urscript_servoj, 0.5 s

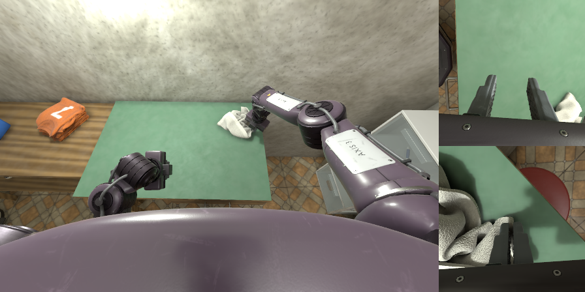R joints 70 6 -120 27 -49 11 -15, 643 -188 31, 16 -2 -99, -65 -75 -9, 4. L joints -32 -1 3 143 -40 -88 -52, 338 191 212, 38 1 -93, 93 2 38, 38. Torso joints 825. Base. Head 0 60. Camera 122 0 759, 50 0 -87, 0 -100 0
servoj([1.2240, 0.1050, -2.0899, 0.4709, -0.8534, 0.1855, -0.2681]) # right
rq_move(247) # right
servoj([-0.5652, -0.0170, 0.0477, 2.5039, -0.6898, -1.5433, -0.9015]) # left
rq_move(168) # left
set_torso([0.825])
set_base([0.000, 0.000, 0.0000])
set_head([-0.0011, 1.0481])

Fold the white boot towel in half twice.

servoj([1.3196, 0.2893, -1.9874, 0.8466, -0.8767, -0.0123, -0.1467]) # right
rq_move(255) # right
servoj([-0.5651, -0.0157, 0.0471, 2.5036, -0.6900, -1.5432, -0.9000]) # left
set_head([0.0005, 1.0474])
